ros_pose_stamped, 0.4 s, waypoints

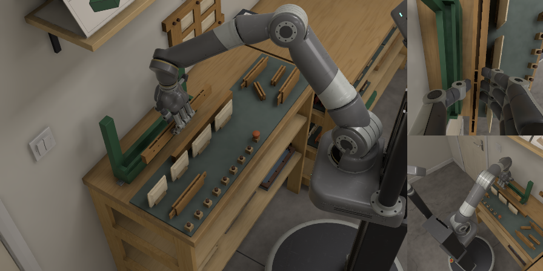R 666 -13 165, 1 -4 -100, -96 28 -2, 14, tips 0 -18 175, 30 19 178, 0 19 178, -30 19 178. Base. Camera 113 1133 1505, 24 -62 -75, -95 -31 -5
pose: {position: {x: 0.6658, y: -0.0127, z: 0.1651}, orientation: {x: 0.601, y: -0.799, z: 0.019, w: 0.008}}
gripper: {position: 0.0145}
thumb: {thumb_x: 0.0000, thumb_y: -0.0185, thumb_z: 0.1745}
index: {index_x: 0.0303, index_y: 0.0194, index_z: 0.1780}
middle: {middle_x: 0.0000, middle_y: 0.0193, middle_z: 0.1779}
ring: {ring_x: -0.0303, ring_y: 0.0193, ring_z: 0.1778}
base: {forward: 0.0000, left: 0.0000, turn_left: 0.000}

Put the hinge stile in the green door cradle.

pose: {position: {x: 0.7391, y: -0.0122, z: 0.1316}, orientation: {x: 0.605, y: -0.796, z: -0.007, w: 0.006}}
gripper: {position: 0.0002}
thumb: {thumb_x: 0.0000, thumb_y: 0.0006, thumb_z: 0.1665}
index: {index_x: 0.0303, index_y: 0.0071, index_z: 0.1730}
middle: {middle_x: 0.0000, middle_y: 0.0071, middle_z: 0.1730}
ring: {ring_x: -0.0303, ring_y: 0.0072, ring_z: 0.1730}
